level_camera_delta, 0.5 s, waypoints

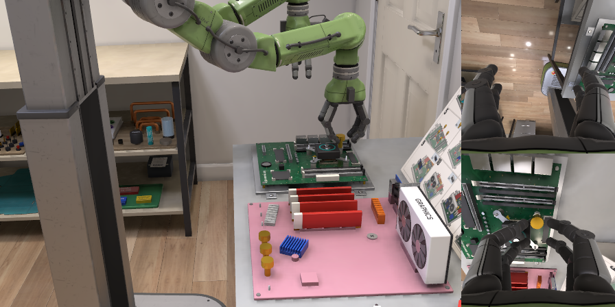R 256 519 1248, 0 100 -1, 100 0 10, 29, tips 18 -23 147, 18 22 147, -18 22 147, -18 -22 147. L 173 420 1534, 0 100 0, 6 0 -100, 126, tips 18 74 147, 18 -74 147, -18 -74 147, -18 74 147. Base. Camera 588, -2 41 91, 100 4 0

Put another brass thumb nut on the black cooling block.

R488482472499496499502t500500500i500501500m500502500r500498500 L500500500 B500500500
